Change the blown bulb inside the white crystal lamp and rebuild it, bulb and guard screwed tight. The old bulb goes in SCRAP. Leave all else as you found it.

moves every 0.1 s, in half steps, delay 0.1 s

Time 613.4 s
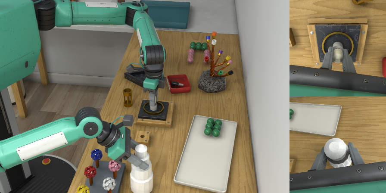C535 R499696447571570502503500400048e371675424 L506714544500600500533500594020e487658635

hold
L497498501
hold
L497496501500498500500
L497486501500484500500
L497474501501470498506
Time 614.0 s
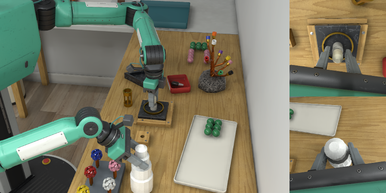C535 R499696447571570502503500400048e371675424 L506714544500600500533500594036e487658635

L497454501501462498500
L493438503500460500503
L477436513498460499500e499472512
L456446526500462500500
L433468539500462500500
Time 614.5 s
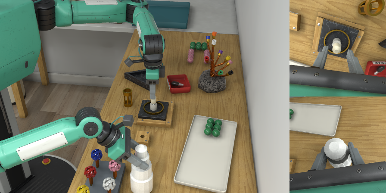C535 R499696447571570502503500400048e371675424 L505702545500600500500500600044e487654637

L419488549500462500500
L414498553500460500500
L418502551500460500508
L437516537501462503500
L458528523501462503506
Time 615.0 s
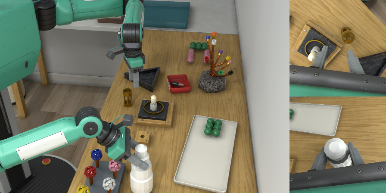C535 R499696447571570502503500400048e371675424 L485699558501600499464501593052e482652651

L479528510500462500500
L491522503500464500500
L496510502500476500500
hold
L496498499
